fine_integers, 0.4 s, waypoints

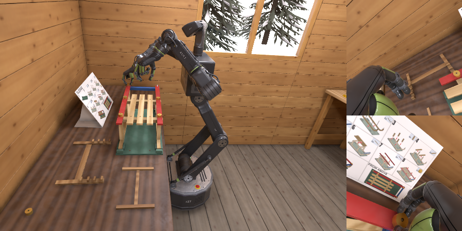R 502 -212 218, -1 1 -100, 98 -20 -1, 19, tips 15 29 124, 24 62 125, 6 64 125, -10 43 55, -22 42 50. L 363 400 480, 1 1 -100, -99 -17 -1, 33, tips 16 -23 124, 24 -71 126, 7 -71 125, -10 -40 66, -21 -39 60. Base. Camera 355 1404 831, -13 -87 -48, -99 10 7
50213,-21218,21844,-24227,-19849,27,1852,1488,2942,12435,2392,6238,12473,595,6350,12546,-973,4344,5541,-2216,4206,5048,36302,40047,48047,-23927,20203,-44,3258,1559,-2321,12415,2381,-7104,12551,655,-7053,12508,-990,-4038,6567,-2148,-3865,5969,0,0,0

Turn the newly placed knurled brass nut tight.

50355,-21180,21845,-30759,-6382,70,346,1848,4323,12036,2307,5765,12330,569,5578,12262,-982,4366,5532,-2183,4207,5043,36350,40159,47991,-23928,20207,-43,3274,1602,-2341,12488,2377,-7088,12548,621,-7114,12579,-995,-4057,6500,-2104,-3914,5929,5,14,1
